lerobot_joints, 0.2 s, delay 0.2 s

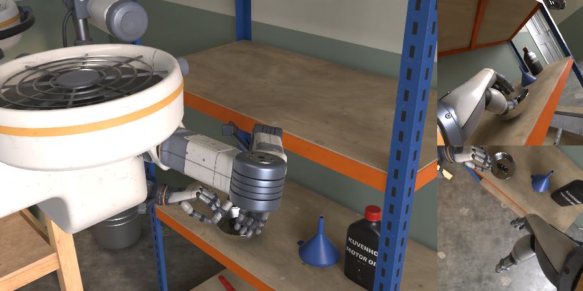R joints 23 93 -37 137 -85 74 -140, 208 -227 847, -68 13 -72, 73 18 -66, 96, tips 15 -12 123, 21 106 124, 4 106 125, -13 107 122, -28 104 102. L joints 5 33 -46 69 -11 40 40, 381 52 642, 37 -64 -67, -47 50 -73, 18, tips 15 -30 124, 21 -63 125, 4 -63 125, -12 -64 122, -27 -67 109. Torso joints 499. Camera -421 -962 1529, 57 69 -45, 76 -65 -4
{"right_j1.pos": 22.9, "right_j2.pos": 92.8, "right_j3.pos": -36.7, "right_j4.pos": 136.9, "right_j5.pos": -85.3, "right_j6.pos": 74.2, "right_j7.pos": -140.1, "right_grip.pos": 100, "right_thumb_x.pos": 14.9, "right_thumb_y.pos": -12.0, "right_thumb_z.pos": 123.1, "right_index_x.pos": 21.1, "right_index_y.pos": 105.7, "right_index_z.pos": 124.2, "right_middle_x.pos": 4.0, "right_middle_y.pos": 106.3, "right_middle_z.pos": 125.3, "right_ring_x.pos": -12.5, "right_ring_y.pos": 106.7, "right_ring_z.pos": 121.6, "right_little_x.pos": -28.1, "right_little_y.pos": 104.4, "right_little_z.pos": 102.2, "left_j1.pos": 4.9, "left_j2.pos": 32.7, "left_j3.pos": -46.0, "left_j4.pos": 68.8, "left_j5.pos": -10.8, "left_j6.pos": 40.3, "left_j7.pos": 40.2, "left_grip.pos": 19, "left_thumb_x.pos": 14.7, "left_thumb_y.pos": -30.1, "left_thumb_z.pos": 124.3, "left_index_x.pos": 21.0, "left_index_y.pos": -63.4, "left_index_z.pos": 125.3, "left_middle_x.pos": 4.1, "left_middle_y.pos": -63.5, "left_middle_z.pos": 125.2, "left_ring_x.pos": -12.4, "left_ring_y.pos": -64.4, "left_ring_z.pos": 121.7, "left_little_x.pos": -27.3, "left_little_y.pos": -66.6, "left_little_z.pos": 109.2, "t1.pos": 499.0}

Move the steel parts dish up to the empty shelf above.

{"right_j1.pos": 22.8, "right_j2.pos": 92.8, "right_j3.pos": -36.7, "right_j4.pos": 136.9, "right_j5.pos": -85.3, "right_j6.pos": 74.2, "right_j7.pos": -140.1, "right_grip.pos": 100, "right_thumb_x.pos": 14.9, "right_thumb_y.pos": -12.0, "right_thumb_z.pos": 123.1, "right_index_x.pos": 21.1, "right_index_y.pos": 105.6, "right_index_z.pos": 124.3, "right_middle_x.pos": 3.9, "right_middle_y.pos": 106.3, "right_middle_z.pos": 125.3, "right_ring_x.pos": -12.6, "right_ring_y.pos": 106.7, "right_ring_z.pos": 121.6, "right_little_x.pos": -28.1, "right_little_y.pos": 104.3, "right_little_z.pos": 102.2, "left_j1.pos": 10.0, "left_j2.pos": 24.9, "left_j3.pos": -47.1, "left_j4.pos": 51.5, "left_j5.pos": -11.8, "left_j6.pos": 48.5, "left_j7.pos": 38.0, "left_grip.pos": 19, "left_thumb_x.pos": 14.8, "left_thumb_y.pos": -29.8, "left_thumb_z.pos": 124.3, "left_index_x.pos": 21.0, "left_index_y.pos": -63.6, "left_index_z.pos": 125.3, "left_middle_x.pos": 4.1, "left_middle_y.pos": -63.7, "left_middle_z.pos": 125.3, "left_ring_x.pos": -12.5, "left_ring_y.pos": -64.3, "left_ring_z.pos": 121.8, "left_little_x.pos": -27.3, "left_little_y.pos": -66.9, "left_little_z.pos": 109.1, "t1.pos": 499.0}
